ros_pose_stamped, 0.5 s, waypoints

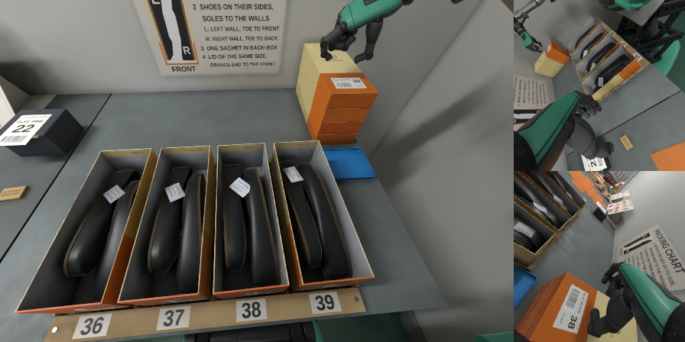R 637 -246 203, 18 0 -98, 14 99 2, 33, tips 15 13 110, 15 80 111, 6 43 74, -10 40 66, -22 40 59. L 364 467 260, 12 28 -95, -8 96 27, 63, tips 15 -7 124, 21 -86 126, 4 -86 125, -13 -86 122, -28 -89 109. Base. Head -5 41. Camera 176 -7 407, 60 -6 -80, -8 -100 2
right_pose: {position: {x: 0.6366, y: -0.2464, z: 0.2030}, orientation: {x: 0.073, y: 0.993, z: 0.005, w: 0.089}}
right_gripper: {position: 0.0334}
right_thumb: {thumb_x: 0.0150, thumb_y: 0.0134, thumb_z: 0.1096}
right_index: {index_x: 0.0154, index_y: 0.0802, index_z: 0.1105}
right_middle: {middle_x: 0.0063, middle_y: 0.0434, middle_z: 0.0738}
right_ring: {ring_x: -0.0097, ring_y: 0.0404, ring_z: 0.0657}
right_little: {little_x: -0.0217, little_y: 0.0398, little_z: 0.0590}
left_pose: {position: {x: 0.3645, y: 0.4674, z: 0.2604}, orientation: {x: -0.032, y: 0.987, z: 0.139, w: 0.068}}
left_gripper: {position: 0.0635}
left_thumb: {thumb_x: 0.0148, thumb_y: -0.0072, thumb_z: 0.1243}
left_index: {index_x: 0.0207, index_y: -0.0858, index_z: 0.1256}
left_middle: {middle_x: 0.0043, middle_y: -0.0856, middle_z: 0.1253}
left_ring: {ring_x: -0.0126, ring_y: -0.0861, ring_z: 0.1218}
left_little: {little_x: -0.0277, little_y: -0.0889, little_z: 0.1093}
base: {forward: 0.0000, left: 0.0000, turn_left: 0.000}
head: {pan: -0.080, tilt: 0.711}

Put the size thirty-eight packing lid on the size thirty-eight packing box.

right_pose: {position: {x: 0.6842, y: -0.2723, z: 0.1911}, orientation: {x: 0.010, y: 0.994, z: -0.001, w: 0.111}}
right_gripper: {position: 0.0337}
right_thumb: {thumb_x: 0.0150, thumb_y: 0.0135, thumb_z: 0.1096}
right_index: {index_x: 0.0154, index_y: 0.0804, index_z: 0.1106}
right_middle: {middle_x: 0.0063, middle_y: 0.0437, middle_z: 0.0736}
right_ring: {ring_x: -0.0097, ring_y: 0.0407, ring_z: 0.0658}
right_little: {little_x: -0.0209, little_y: 0.0390, little_z: 0.0600}
left_pose: {position: {x: 0.3641, y: 0.4677, z: 0.2604}, orientation: {x: -0.032, y: 0.988, z: 0.138, w: 0.068}}
left_gripper: {position: 0.0637}
left_thumb: {thumb_x: 0.0150, thumb_y: -0.0069, thumb_z: 0.1243}
left_index: {index_x: 0.0207, index_y: -0.0859, index_z: 0.1256}
left_middle: {middle_x: 0.0043, middle_y: -0.0857, middle_z: 0.1253}
left_ring: {ring_x: -0.0126, ring_y: -0.0862, ring_z: 0.1218}
left_little: {little_x: -0.0281, little_y: -0.0893, little_z: 0.1095}
